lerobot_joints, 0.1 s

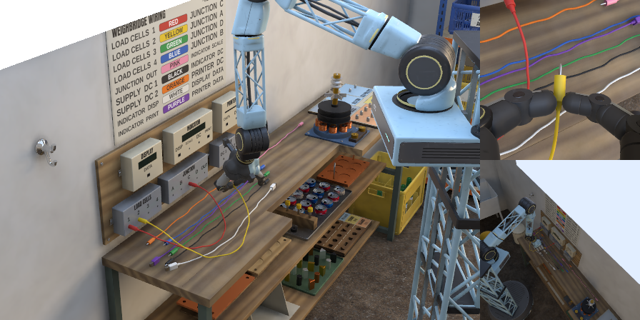R joints 20 63 7 122 51 -41 77, 577 -246 931, 21 -50 -84, -82 -56 13, 5, tips 0 -16 158, 30 96 176, 0 12 161, -30 95 176. Torso joints 797. Base. Camera 537 1766 2041, 1 -89 -45, -100 -1 1
{"j1.pos": 19.7, "j2.pos": 63.3, "j3.pos": 6.8, "j4.pos": 121.7, "j5.pos": 50.8, "j6.pos": -41.0, "j7.pos": 76.6, "grip.pos": 3, "thumb_x.pos": 0.0, "thumb_y.pos": -15.7, "thumb_z.pos": 158.3, "index_x.pos": 30.3, "index_y.pos": 95.5, "index_z.pos": 175.5, "middle_x.pos": 0.0, "middle_y.pos": 12.5, "middle_z.pos": 160.8, "ring_x.pos": -30.3, "ring_y.pos": 95.1, "ring_z.pos": 175.6, "t1.pos": 796.9, "forward.pos": 0.0, "left.pos": 0.0, "turn_left.pos": 0.0}

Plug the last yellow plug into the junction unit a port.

{"j1.pos": 18.3, "j2.pos": 63.2, "j3.pos": 7.4, "j4.pos": 118.9, "j5.pos": 46.1, "j6.pos": -39.2, "j7.pos": 73.1, "grip.pos": 0, "thumb_x.pos": 0.0, "thumb_y.pos": 1.2, "thumb_z.pos": 147.2, "index_x.pos": 30.3, "index_y.pos": 97.5, "index_z.pos": 174.5, "middle_x.pos": 0.0, "middle_y.pos": -14.5, "middle_z.pos": 142.8, "ring_x.pos": -30.3, "ring_y.pos": 98.1, "ring_z.pos": 174.6, "t1.pos": 796.8, "forward.pos": 0.1, "left.pos": 0.0, "turn_left.pos": 0.0}
